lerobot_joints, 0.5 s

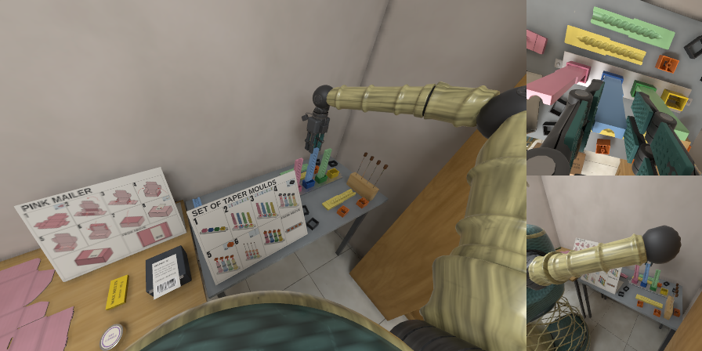R joints 118 48 56 90 -71 -79 15, 816 -358 254, -1 0 -100, 33 -95 0, 34. Torso joints 606. Base. Camera 133 -13 721, 73 -11 -67, -15 -99 0
{"j1.pos": 118.4, "j2.pos": 48.3, "j3.pos": 55.7, "j4.pos": 89.5, "j5.pos": -71.1, "j6.pos": -78.8, "j7.pos": 14.7, "grip.pos": 30, "t1.pos": 605.6, "forward.pos": 0.0, "left.pos": 0.0, "turn_left.pos": 0.0}

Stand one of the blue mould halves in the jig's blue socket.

{"j1.pos": 116.4, "j2.pos": 48.6, "j3.pos": 55.5, "j4.pos": 90.1, "j5.pos": -72.6, "j6.pos": -76.9, "j7.pos": 15.2, "grip.pos": 26, "t1.pos": 605.7, "forward.pos": 0.0, "left.pos": 0.0, "turn_left.pos": 0.0}
